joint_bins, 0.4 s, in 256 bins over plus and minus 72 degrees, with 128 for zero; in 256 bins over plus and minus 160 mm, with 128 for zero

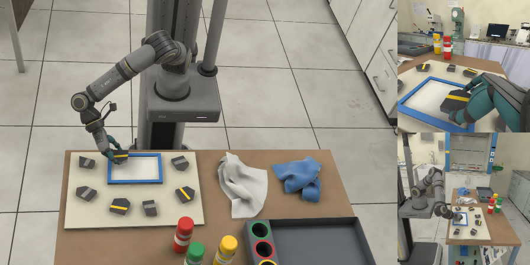R joints 18 40 -43 104 -98 -80 99, 420 -209 63, 6 62 -78, 100 -10 0, 29, tips 12 10 104, 12 67 105, 5 37 53. Torso joints 535. Base. Camera 1385 -203 1302, -65 17 -75, 10 99 13

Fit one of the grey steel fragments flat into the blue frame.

128 129 128 128 128 128 128 45 128 128 128 128 128 128 128 128 128 128 128 128 128
